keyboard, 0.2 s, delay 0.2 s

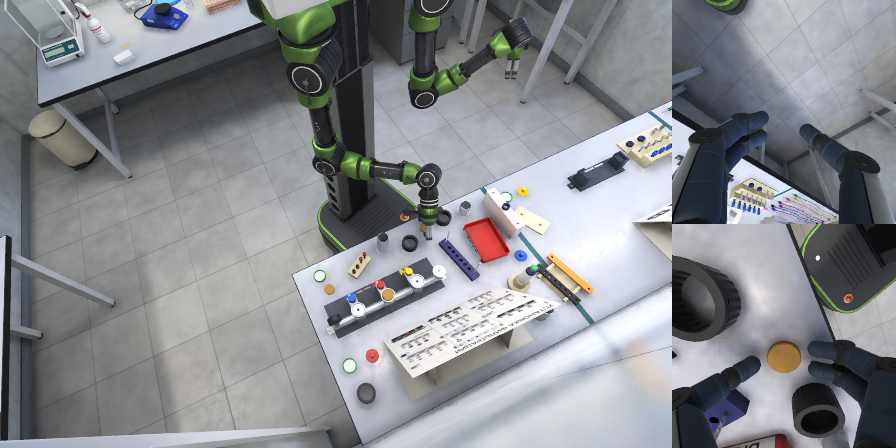R 200 1211 633, -1 100 1, -3 -1 100, 46, tips 0 -32 129, 12 31 130, -12 31 131. L 574 1012 1192, 19 98 5, 31 -11 94, 34, tips 0 26 145, 12 -25 146, -12 -25 146. Base. Camera 1218, -9 87 48, 99 10 0

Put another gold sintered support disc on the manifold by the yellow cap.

R> x6 thumb 0 5 0 index 0 -6 0 middle 0 -5 0 L> x1
